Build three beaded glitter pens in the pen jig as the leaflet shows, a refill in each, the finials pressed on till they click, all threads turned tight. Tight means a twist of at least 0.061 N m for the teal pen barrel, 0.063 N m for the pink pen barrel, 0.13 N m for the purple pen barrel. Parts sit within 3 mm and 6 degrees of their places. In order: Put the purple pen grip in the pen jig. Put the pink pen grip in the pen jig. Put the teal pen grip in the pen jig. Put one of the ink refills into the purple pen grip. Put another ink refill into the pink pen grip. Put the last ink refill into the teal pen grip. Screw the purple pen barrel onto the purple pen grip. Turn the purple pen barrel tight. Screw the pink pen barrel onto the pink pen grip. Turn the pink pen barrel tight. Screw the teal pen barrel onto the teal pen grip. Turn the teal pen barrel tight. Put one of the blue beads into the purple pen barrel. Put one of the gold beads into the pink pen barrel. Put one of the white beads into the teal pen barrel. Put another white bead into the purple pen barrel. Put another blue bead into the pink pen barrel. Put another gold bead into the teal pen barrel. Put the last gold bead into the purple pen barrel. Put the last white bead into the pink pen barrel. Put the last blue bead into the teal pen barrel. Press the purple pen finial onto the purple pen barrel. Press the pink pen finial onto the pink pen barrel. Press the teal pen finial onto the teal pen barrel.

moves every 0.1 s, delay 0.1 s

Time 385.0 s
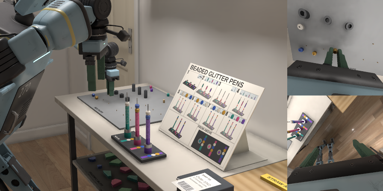C517 R466582546501600500488501401110e415556494 L461651741500600500547500412015e396579774

L510480451
L510480451
L510481451
L510480451
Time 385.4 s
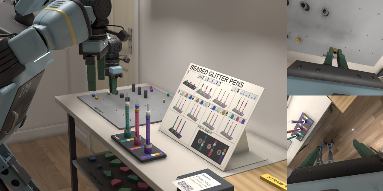C517 R466582546501600500488501401110e415556494 L466642720500600500547500412015e413579772

L510480452e547495485
L510480452e547491482
L511480452
L510480451
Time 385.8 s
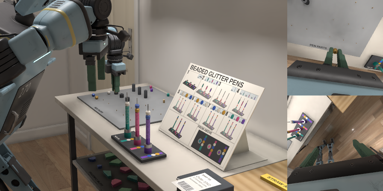C517 R466582546501600500488501401110e415556494 L470634700500600500547500412015e433576764

L510480451
L510480451
L510480452e539486464
L510480452e536484460
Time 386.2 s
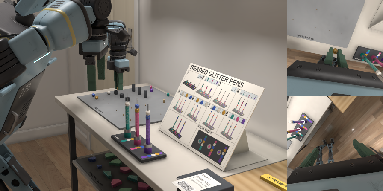C517 R466582546501600500488501401110e415556494 L475625679500600501547501412015e452572749

L511480451e533485458
L510480451e529486458
L510480452
L510480452
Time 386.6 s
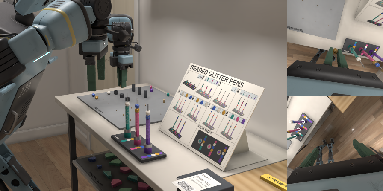C517 R466582546501600500488501401110e415556494 L479617658500600501548501412015e465565730

L510480452
L509482454499501500500
L507491465
L505501477
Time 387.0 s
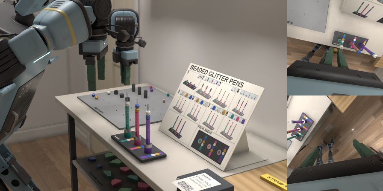C517 R466582546501600500488501401110e415556494 L484609638500600500547500412015e472561712

L503504490
L501502497
hold
hold
